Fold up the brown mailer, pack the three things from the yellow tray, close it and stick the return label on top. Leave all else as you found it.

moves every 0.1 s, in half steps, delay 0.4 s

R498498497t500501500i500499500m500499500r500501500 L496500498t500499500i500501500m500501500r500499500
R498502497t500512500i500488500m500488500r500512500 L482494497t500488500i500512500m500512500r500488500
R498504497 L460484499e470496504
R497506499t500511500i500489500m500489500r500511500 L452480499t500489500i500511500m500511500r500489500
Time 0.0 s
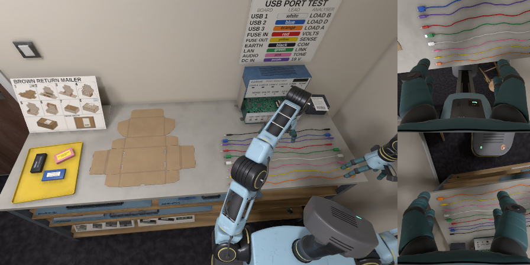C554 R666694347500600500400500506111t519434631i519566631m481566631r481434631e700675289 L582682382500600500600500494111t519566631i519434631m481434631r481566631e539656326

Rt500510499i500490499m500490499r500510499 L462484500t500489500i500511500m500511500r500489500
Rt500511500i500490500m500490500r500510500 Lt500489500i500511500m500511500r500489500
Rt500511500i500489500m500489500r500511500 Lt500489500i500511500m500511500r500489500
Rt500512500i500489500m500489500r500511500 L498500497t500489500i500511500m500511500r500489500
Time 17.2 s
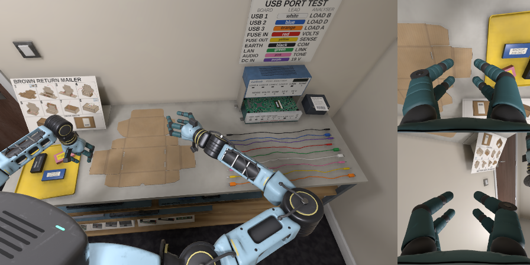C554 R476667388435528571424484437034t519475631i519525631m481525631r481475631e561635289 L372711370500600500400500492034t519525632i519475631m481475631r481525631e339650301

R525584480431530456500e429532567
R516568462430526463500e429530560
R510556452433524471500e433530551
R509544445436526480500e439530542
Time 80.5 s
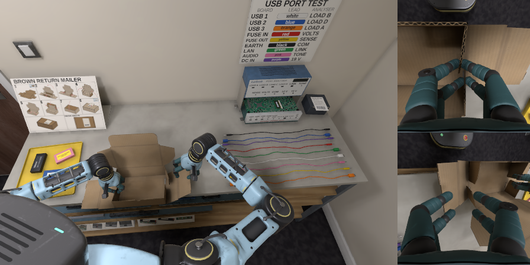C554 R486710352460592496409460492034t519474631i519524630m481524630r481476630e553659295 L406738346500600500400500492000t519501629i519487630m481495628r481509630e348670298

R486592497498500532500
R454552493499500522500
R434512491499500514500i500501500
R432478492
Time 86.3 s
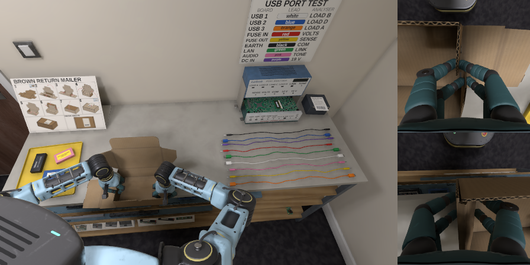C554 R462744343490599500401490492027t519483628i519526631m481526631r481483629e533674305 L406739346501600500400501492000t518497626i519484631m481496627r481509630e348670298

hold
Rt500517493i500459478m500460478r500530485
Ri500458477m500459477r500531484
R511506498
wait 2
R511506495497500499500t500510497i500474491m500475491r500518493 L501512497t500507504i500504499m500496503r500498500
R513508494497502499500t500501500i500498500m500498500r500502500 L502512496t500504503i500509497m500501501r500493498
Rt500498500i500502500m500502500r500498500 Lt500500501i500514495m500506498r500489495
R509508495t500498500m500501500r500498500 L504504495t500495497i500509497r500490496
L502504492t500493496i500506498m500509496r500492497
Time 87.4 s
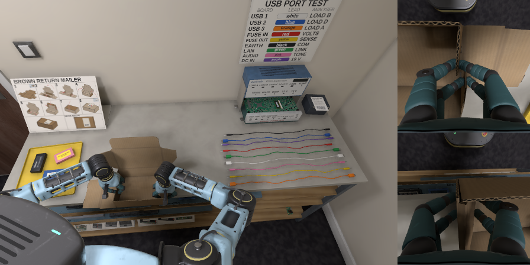C554 R462744342490599500401490492026t519484628i519526630m481525631r481484629e533674305 L406739346501600500400501492000t518497626i519484631m481496627r481509630e348670298

Ri500498500 Lr500493497
Ri500498500 L499506491
Ri500497500 L499506491
Rm500496499 L500504493
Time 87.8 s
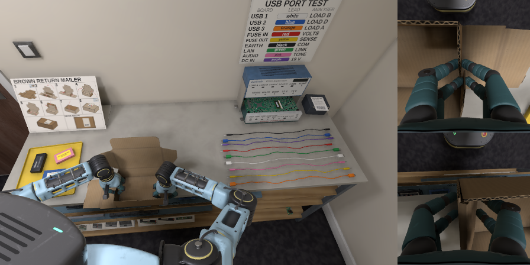C554 R463745342489599499401489493033t519481628i519531631m481531631r481481629e534674304 L406740346500600500400500492000t518502629i519487630m481493629r481508630e348671298

hold
Ri500497499m500496499 L500502496
Rm500496499
hold
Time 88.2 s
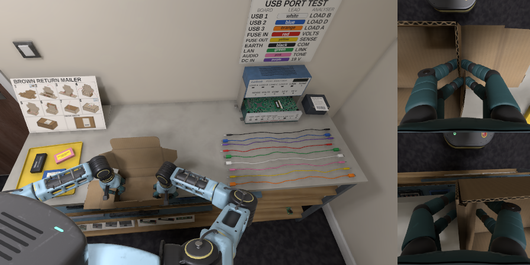C554 R463745342489599499401489493033t519481629i519530631m481531631r481481629e534674304 L406740345500600500400500492000t518501629i519486630m481493629r481508630e348671298

Lm500509495
Ri500498500m500496500
Rt500500499
L501498497
hold
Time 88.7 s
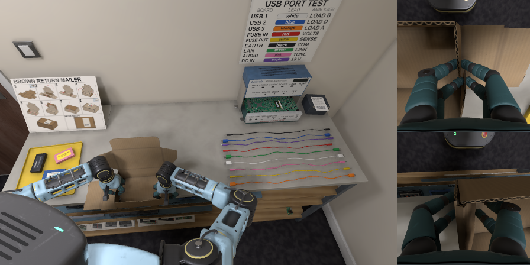C554 R463745342490599499401490493031t519481629i519528630m481529630r481481629e534674304 L406740345500600500400500492000t518501629i519486630m481494629r481508630e348671298

Rt500501500 Lt500493496i500506498r500493497
L500500500
Lt500494497i500505499m500509496r500494498
Ri500499500 Lt500498499i500503499m500504498r500497499
L499502498t500501500i500499500m500499500r500501500
Lt500503500i500498500m500497500r500502500
Lt500505500i500496500m500495500r500504500
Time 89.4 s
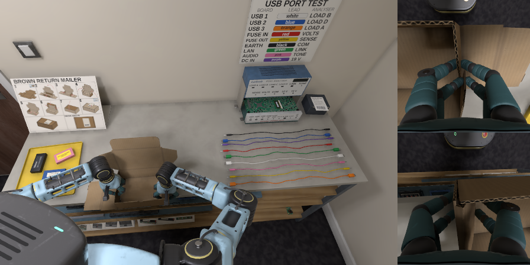C554 R464745342490599499401490493031t519480628i519528630m481528631r481481629e534674304 L407740344500600500400500492000t519501628i519486630m481494629r481508630e348671298

L499502498i500496500r500504500
Lt500507501i500498500r500503500
Rt500502500 Lt500507502i500501500m500498501
Ri500499500 Lt500507502i500504501m500498502r500501501
Ri500500501 Lm500497502r500501501
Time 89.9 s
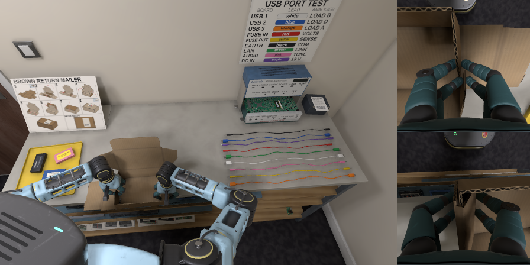C554 R464745342490599499401490493031t519481628i519528630m481528631r481481629e534674304 L406741344500600500400500492005t519505628i519483631m481490629r481511630e348671298

Ri500500501 Lt500503500i500502500
Lt500502501r500501500
Ri500500499
L499480498
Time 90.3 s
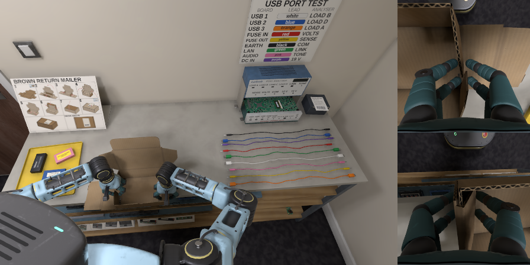C554 R464745342490599499401490493031t519481628i519528630m481528631r481481629e534674304 L406741345500600500400500492012t519512630i519484631m481487630r481514631e348671298

L501454497
L506420501501498497500
Rt500501500 L515400502500498493500
L551404514503496477500
